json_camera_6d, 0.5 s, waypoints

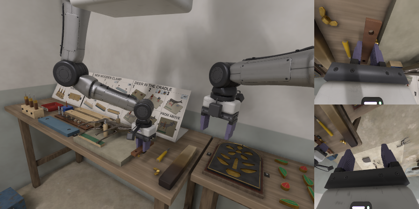R 188 80 523, -6 95 31, 72 26 -64, 70. L -62 183 720, -6 95 31, -82 -22 53, 25. Base. Camera 467, 6 -95 -31
{"right": {"position": [0.188, 0.080, 0.523], "rotation": [0.688, -0.185, 0.702, 0.723, 0.257, -0.641], "gripper": 0.070}, "left": {"position": [-0.062, 0.183, 0.720], "rotation": [-0.572, 0.220, -0.790, -0.818, -0.219, 0.532], "gripper": 0.025}, "base": [0.000, 0.000, 0.000]}

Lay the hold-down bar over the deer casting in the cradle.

{"right": {"position": [0.188, 0.080, 0.523], "rotation": [0.688, -0.185, 0.702, 0.723, 0.257, -0.641], "gripper": 0.070}, "left": {"position": [-0.190, 0.056, 0.811], "rotation": [-0.536, 0.230, -0.812, -0.842, -0.215, 0.495], "gripper": 0.000}, "base": [0.000, 0.000, 0.000]}
